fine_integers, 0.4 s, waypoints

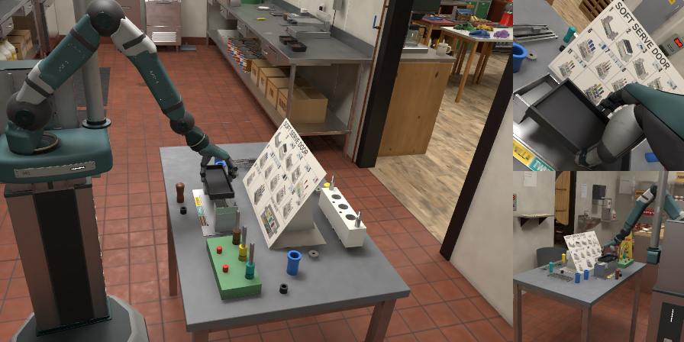R 132 528 982, 4 -1 -100, 10 100 0, 74, tips 15 3 125, 21 92 126, 4 92 126. Base. Camera 1330 151 1714, -80 35 -49, 36 93 7
13157,52759,98204,1536,30932,-58,7417,1526,301,12468,2081,9186,12559,432,9250,12555,0,0,0

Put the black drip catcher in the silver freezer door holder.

13157,52759,97204,1550,30918,-60,5922,1633,3050,12262,2026,7387,12561,444,8262,12515,0,0,0
